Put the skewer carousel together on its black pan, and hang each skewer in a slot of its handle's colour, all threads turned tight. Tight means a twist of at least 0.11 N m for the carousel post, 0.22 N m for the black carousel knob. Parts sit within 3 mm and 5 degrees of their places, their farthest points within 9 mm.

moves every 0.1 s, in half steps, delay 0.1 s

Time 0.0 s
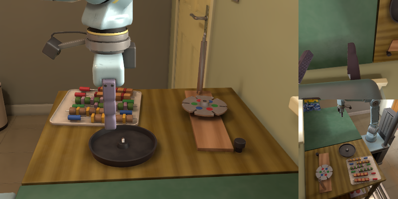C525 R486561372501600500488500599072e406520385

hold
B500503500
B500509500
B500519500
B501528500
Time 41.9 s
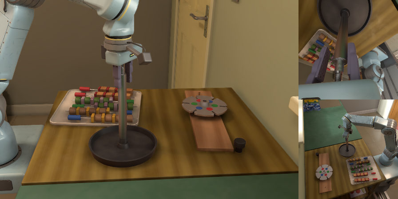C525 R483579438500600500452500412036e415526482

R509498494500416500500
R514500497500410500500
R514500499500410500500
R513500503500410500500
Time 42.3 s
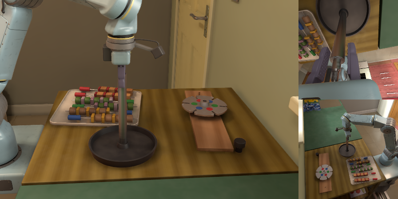C525 R486579436500600499513499401036e415526478

R511500506500412500500
R508500509500422500500
R502500510500442500481
R498500509500468500500
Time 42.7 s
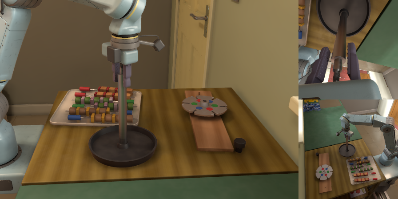C525 R488579438501600499567499426036e415526475

R495502505500494500500
R496506501500524500500
R495510497500548502500
R493510497500572502500
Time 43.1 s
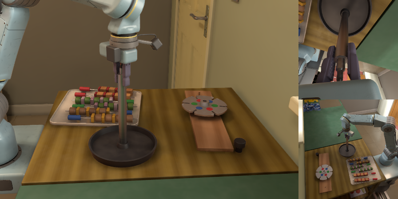C525 R487578439501600499565499424022e414525475

R491510498500588500492
R491510498500580500500
R494510499500562500500
R496510501500536500500
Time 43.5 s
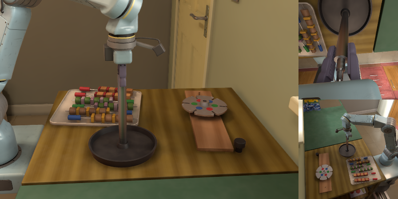C525 R485579438501600500514500401021e414525478

R498510500500514500500
hold
hold
R498510500500526500500
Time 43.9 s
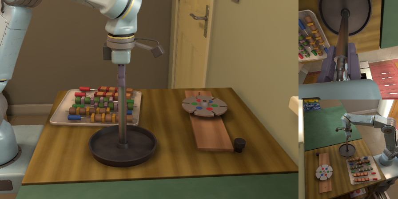C525 R485579438501600500504500400021e414525479

R494512501500552500500
R492512502500574500500
R493512504500586500500
R493512504500580500500
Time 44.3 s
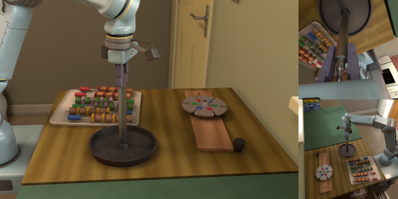C525 R484579438501600500463500407021e414525480

R495512503500564502500
R496512503500536502500
hold
R500512500500504502500
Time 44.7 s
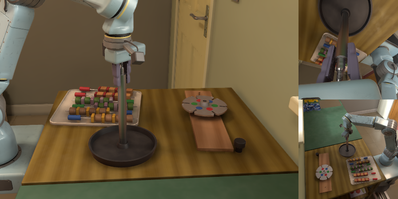C525 R483579439501600500431500427021e415526483

hold
R500512500500502502514
hold
R500506502
